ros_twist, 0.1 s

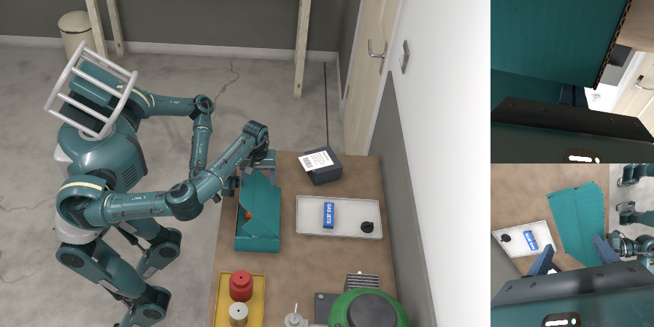R 531 -13 252, 8 -1 -100, -100 -2 -8, 75. L 516 106 102, 99 4 -10, -4 100 -1, 2. Base. Camera 577 -1166 1547, -5 69 -73, 100 9 1

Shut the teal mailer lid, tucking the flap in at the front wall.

right_twist: {linear: {x: -0.060, y: -0.010, z: -0.077}, angular: {x: 0.08, y: -0.05, z: 0.01}}
right_gripper: {position: 0.075}
left_twist: {linear: {x: 0.000, y: 0.000, z: 0.000}, angular: {x: 0.00, y: 0.00, z: 0.00}}
left_gripper: {position: 0.004}
cmd_vel: {linear: {x: 0.000, y: 0.000}, angular: {z: 0.00}}
